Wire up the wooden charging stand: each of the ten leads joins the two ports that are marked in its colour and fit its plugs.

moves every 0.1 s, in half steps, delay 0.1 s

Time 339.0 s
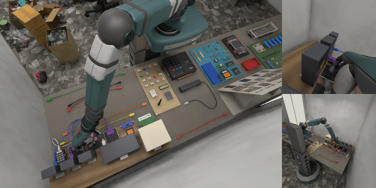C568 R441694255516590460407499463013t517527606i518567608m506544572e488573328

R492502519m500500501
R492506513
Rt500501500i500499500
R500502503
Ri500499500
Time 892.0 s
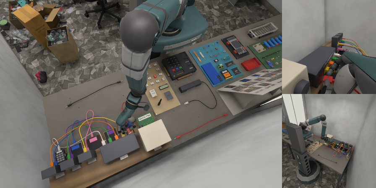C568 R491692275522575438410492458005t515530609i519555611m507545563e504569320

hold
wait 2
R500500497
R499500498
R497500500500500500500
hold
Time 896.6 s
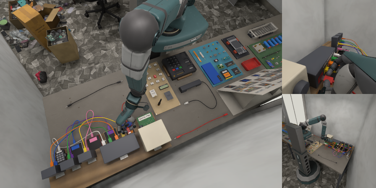C568 R491692275522576438409492458007t516528608i520554609m507545563e503569320

R496502498502504496500
R498502497500502497500
R500500497
hold
R503500498
hold
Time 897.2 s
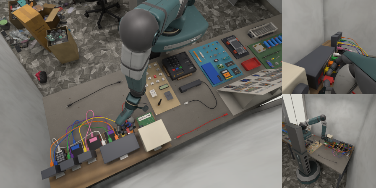C568 R491693274523575438409495460007t516528608i520554609m507545563e503568320

R500500497
hold
hold
hold
Rt502509494i503483487
R502500499500500500500t502511493i503481485
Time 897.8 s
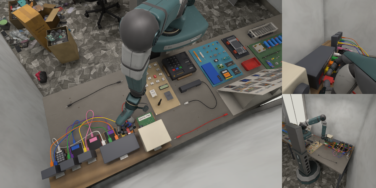C568 R491692274523575438409495459007t516528608i520554609m507545563e503568320

Ri504481485
R503500498t502511492i504482486
R502500496
R501500494500498500500t501511491
R501502494
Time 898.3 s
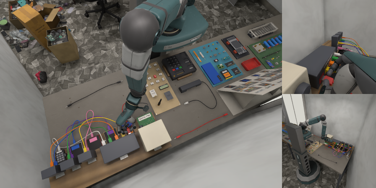C568 R491692274523575438409495459006t518529610i519554609m507545563e504568320

R502502493
hold
R500502493
hold
hold
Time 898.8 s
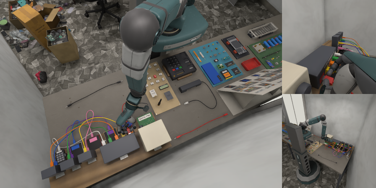C568 R491692274524575439409495459006t518530609i518555610m507545563e504568320

R501502494505502496500
R499502496508504491500
R499502496510504490500
R499502496510504490500
R499504496507504492500
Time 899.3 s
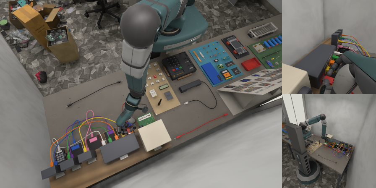C568 R492692274527577442408503461006t518530609i518555610m507545563e505564321

R501504494
hold
hold
R501504494498498501500t500515488i505478482
R501504494498498504500t500516488i506477482
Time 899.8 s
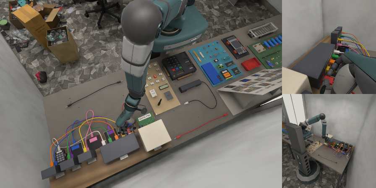C568 R491692274528578443408505462006t517530609i518555610m507545563e505564321

R501504494498496504500i506477481
R501504494498496507500
R500504493
hold
R500504493502500499500
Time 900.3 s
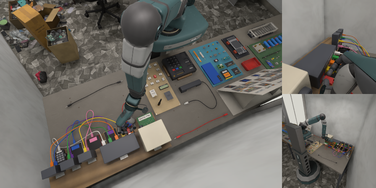C568 R491692274526578443409501460006t518530609i518555610m507545563e505565321

R501504494500502497500
R500504493
hold
hold
R499502496
R499502496500498503500
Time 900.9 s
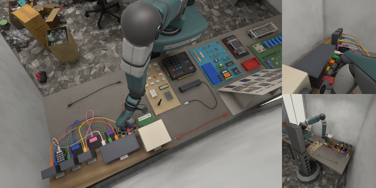C568 R492692274527577443408502460006t518530609i518555610m507545563e505565321

R499502498499498506500
R499502498498498504500
hold
hold
Rt498514488i505478482
R499500498500498503500t497510491i504481486m500500499
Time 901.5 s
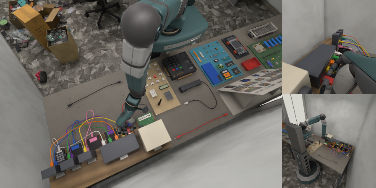C568 R492692274526578442409500459006t518530609i518555610m507545563e504565321

R499500498498496507500t496506493i503484490
R499502498494496509500t496503494i503486491
R500502497496494511500t495502495i502487492
R502500499496494511500t497501496i502489493
R501500502496494511500t498501497
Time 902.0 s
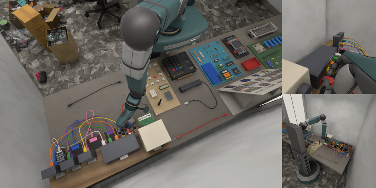C568 R491692273523578441411493456006t516528608i519554610m507545562e504568320

R501500502494496509500t499500498i501491494
R501500502496498505500t500500498
Ri502492495m500500501
hold
hold
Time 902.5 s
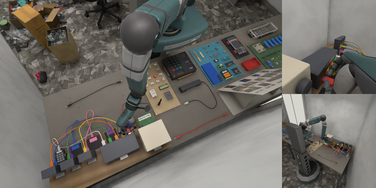C568 R491692273520577439412487454008t516526607i519553609m507545562e504569319

Ri501494496
hold
hold
R501500504i500493496m500499501
R497498510500502500500t500505498i501490494
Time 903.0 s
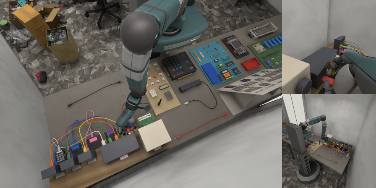C568 R491692274520577439412487454008t516526607i520553609m507545563e504569319

R494490512498508494500t500507497i501489493
R492480509496512485500
R492460503499512486500m500501499
R494444495502508489500
R496454475501502494500
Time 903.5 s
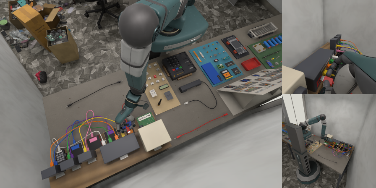C568 R489686275522574437408494461007t516527609i520553609m507545563e504560324

R498476454500498497500
R500496443500494500500
R499506446500494500500
R500510463
R498510481500498500500
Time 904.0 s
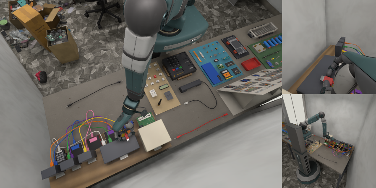C568 R489682263525574438409496459007t516527609i520553609m507545563e507560323

R500508493
R500506500
hold
hold
Rt500504495i501491494
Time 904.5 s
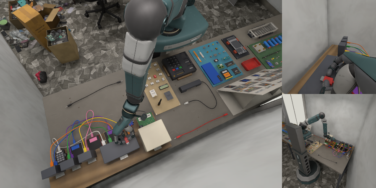C568 R489683262525574438409496458007t517527608i520553609m507545563e507561322

Rt499503496i500492495
Rt499501497i500493496
R498504501t499500498i502493496
R500504503t499500498i501494496m500499501
R500504503i501495497m500499502
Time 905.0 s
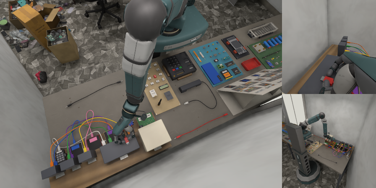C568 R489684262525574438409496458008t517526607i519553609m507545563e507561322

Rt499500499m500499503
R500502503500500500500i501496498m500500503
Rm500500503
Rm500500503
hold
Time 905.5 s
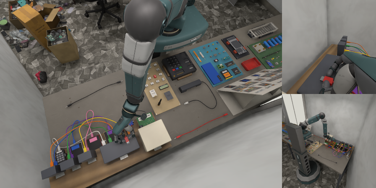C568 R489684262525574438409496458008t517525606i519552608m507544567e507561322

Rm500500502
Ri500497498
hold
R500502500
Rm500500501
R498502501
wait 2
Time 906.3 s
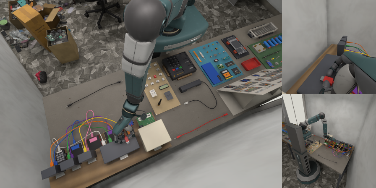C568 R489684263525574438409496459008t517525606i519552608m507544570e506562322

R500502500
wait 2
Rt499504499i501494496
R501502502t500509497i502490493m500500499
Rt500514495i503485490m500500497
R501502502i503484489
R500502500m500500497
Ri503483487m500500497
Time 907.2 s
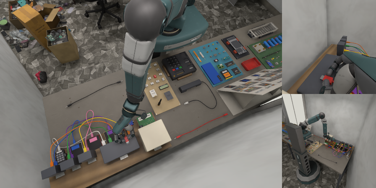C568 R489684263525574438409496458005t518529609i519554610m507544567e507561322

Rm500500497
hold
Rm500501498
hold
R499502498
R498494501
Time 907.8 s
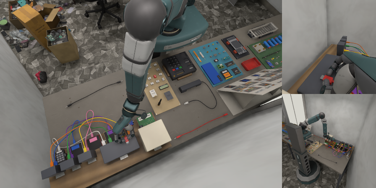C568 R489684263525574438409496458005t518530609i519555610m507545563e507561322

R500484507
R500482530500504500500
R500488553500506500500
R502498559500506500500
R504512552500504500500
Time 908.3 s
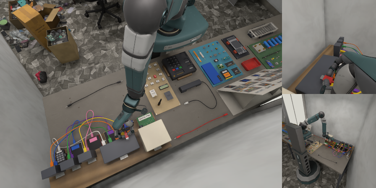C568 R489681271524574437408496461005t517529609i519555610m507545563e506557325

R506534531
R507550510
R505548496501498502500
R504536492501498502500
R504520495
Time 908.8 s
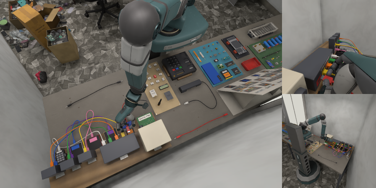C568 R490691276523575438408496461005t517529609i519555610m507545563e503567321

R500508497
R499502498500500500500
hold
hold
R500498500506500498500
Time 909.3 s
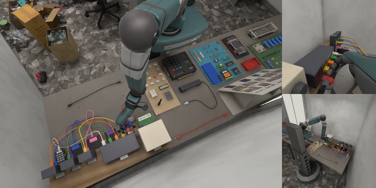C568 R491693275523575438408496461005t517529609i519555610m507545563e503568320

R500498497512498496500
R500498497
R502498496
hold
R502500496t499509491
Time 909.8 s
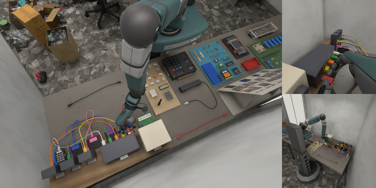C568 R491692275525577442408500460005t518529610i519554610m507545563e504566321

hold
hold
R498500504
R496498508500502500500t498507492i503484489
R496488508t498506493i503485490
R498476507496502501500t498505493i503486490
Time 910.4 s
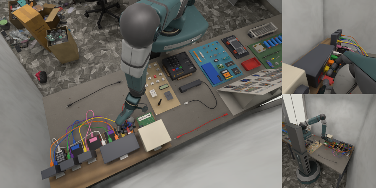C568 R491692276525577442408500461006t517529609i519554610m507545563e504565322

R498458504493504500500
R499446496493504498500t498505494i503487491
R505458476495500496500
R512478456496496498500t499505495
R514496445497494500500
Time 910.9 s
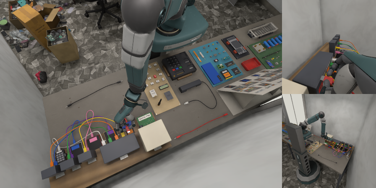C568 R491681273525574437408499462006t516528609i519554610m507545563e507557325

R512504443497492500500
R508510461
R506510481
R503508490500498500500
R500506497
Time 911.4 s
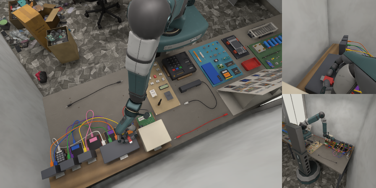C568 R493683262528573437409499458006t516528609i519554610m507545563e509560322

hold
hold
R504504502t499503498i502491494
R507504502498498501500t500501499i501497498
R505504504498498504500t500499500i500501500
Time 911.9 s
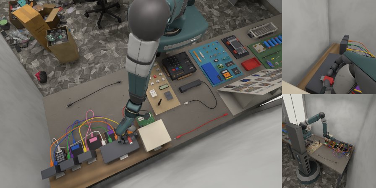C568 R494684262528573438409499457006t516528609i519554609m507545563e509561321

R502506506499498506500t499497500i499503500
R499506506498498507500t499494501i499506500
Rt499492500i498514498m500499505
Rt501497498i499512498m500499506
R500502500498500501500i499506499m500500506
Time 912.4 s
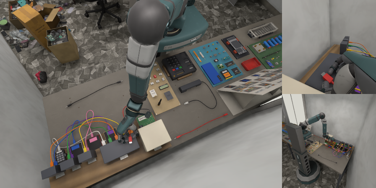C568 R494684263526573437410494456017t516522609i518563608m507544565e509562321

Rt501500498m499500506
Rm499500505
Rt500500499i500499500m500499504
Rm500500502
hold
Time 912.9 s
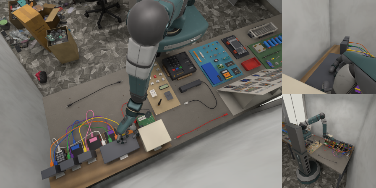C568 R494685263526573436411494456017t517523606i517567608m506543573e508563320

R498490507m500500501
R494468522503502500500
R491456544504504502500t500500501
R487460570507506502500
R487470590511506502500
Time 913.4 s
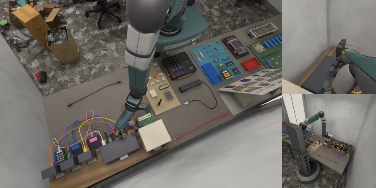C568 R492677272524575438409494458016t517524606i517566608m506543574e508554326

R486478598514508502500t500502500
R486490601514508502500t500504500
R487504600514508502500
R481518594514510502500
R469536586516512501500
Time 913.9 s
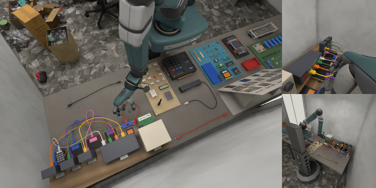C568 R488676299517583446406497465013t517527607i517566608m506543574e501548335

R464546579516512501500
R468546574513512500500
R479536566510512500500
R493520540
R498506514503502500500
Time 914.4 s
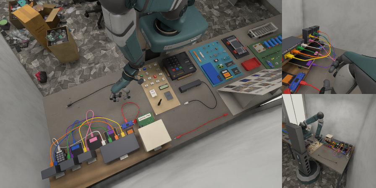C568 R482686317512588453403500475013t517527607i517566608m506543574e489556337

hold
hold
hold
R516518495497498500500i500498499
R533536490494496499500t500505498i501493497m500500498
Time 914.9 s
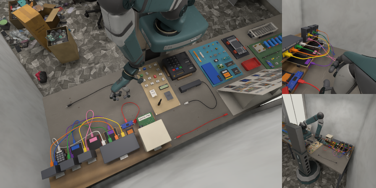C568 R483688317512588453403500474012t517528607i517566608m506543574e489558336

R545548486492494499500t500502499i500497499m500501500
R550556487490492497500t501508497i501492497m500500498
R555560486489492496500t500499501i499503502m500500501
R556560485489492496500m500500501
R552556486489492496500t500496502
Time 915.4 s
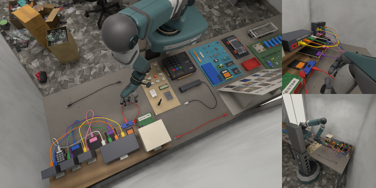C568 R496703313518583447405500467007t517531606i518563607m506543573e492581322

R546548488490492497500
R538540491493492498500
R530532493495494496500
R516518495
hold
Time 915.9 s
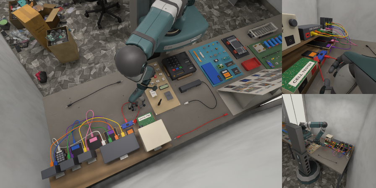C568 R505712311523579443407500462010t517529606i517565608m506544574e498596316

hold
hold
R498514487494502499500
R495528474490504497500
R496532475493502498500
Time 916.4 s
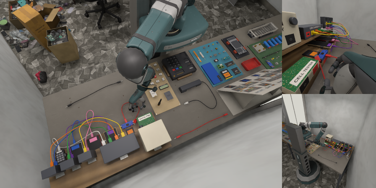C568 R505715308524576440407500463010t517529606i517565608m506544574e499599315

R498530484
R498522491
R499516496500500500500
hold
hold
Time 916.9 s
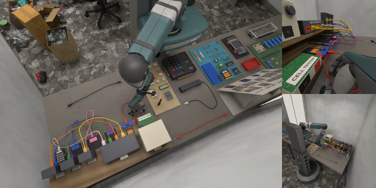C568 R505721305524576439407500463010t517529606i517565608m506544574e499604315

hold
Rt500505500i501494500
hold
hold
Ri500494500
Rt500501500i500494500
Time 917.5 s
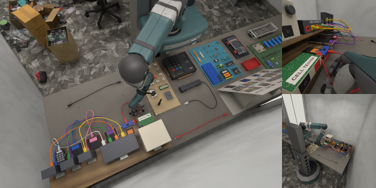C568 R505721305524576439407500463002t517534607i518559608m506544574e499604315

Rt500497500
Rt500496500i501494499
Ri501494499
hold
Ri501495498
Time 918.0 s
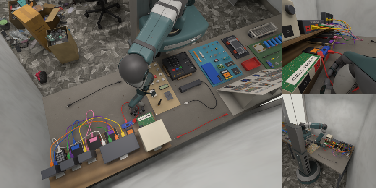C568 R505721305524576439407500463002t517530607i519551608m506544574e499604315

Rt501505498i501497497m500500499
Rt501510496i501493495m500500497
Rt502513495i502491494
Rt501511495i501491494m500500497
Rt501511495m500500497
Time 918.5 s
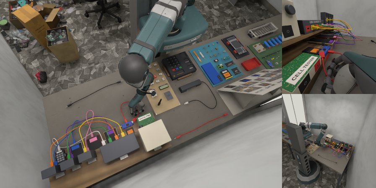C568 R505721305524576439407500463000t518536605i520548606m506544571e499604315

Ri502491494m500500497
Rm500500497
Rm500500497
Rm500500497
Rt501510495m500500497
Rm500500497
hold
Rm500501498
R494492502500502500500
